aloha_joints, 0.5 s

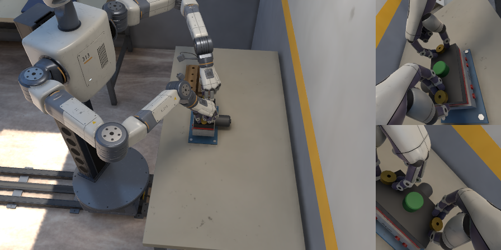R joints 82 14 -93 95 52 -63 57, 543 97 106, 0 0 -100, 83 56 0, 26, tips 13 25 125, 23 66 125, 6 67 125, -10 43 58, -22 41 53. L joints 80 68 -92 117 79 -46 5, 494 218 105, -1 1 -100, -69 72 1, 25, tips 17 -27 124, 24 -67 125, 6 -67 125, -10 -42 57, -22 -41 51. Torso joints 722. Base. Camera 877 -721 1144, -28 57 -77, 89 45 0
[1.404, 1.181, -1.602, 2.041, 1.379, -0.799, 0.082, 0.26, 0.017, -0.027, 0.124, 0.024, -0.067, 0.125, 0.006, -0.067, 0.125, -0.010, -0.042, 0.057, -0.022, -0.041, 0.051, 1.438, 0.240, -1.625, 1.666, 0.903, -1.096, 0.988, 0.27, 0.013, 0.025, 0.125, 0.023, 0.066, 0.125, 0.006, 0.067, 0.125, -0.010, 0.043, 0.058, -0.022, 0.041, 0.053, 0.722, 0.000, 0.000, 0.000]

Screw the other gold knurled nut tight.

[1.333, 1.086, -1.548, 2.221, 0.758, -1.236, 1.247, 0.28, 0.016, -0.026, 0.124, 0.023, -0.068, 0.125, 0.006, -0.068, 0.125, -0.010, -0.041, 0.062, -0.021, -0.039, 0.057, 1.433, 0.271, -1.584, 1.447, 1.596, -0.876, -0.257, 0.26, 0.014, 0.026, 0.124, 0.023, 0.066, 0.125, 0.006, 0.067, 0.125, -0.011, 0.043, 0.057, -0.022, 0.041, 0.053, 0.720, 0.000, 0.000, 0.000]
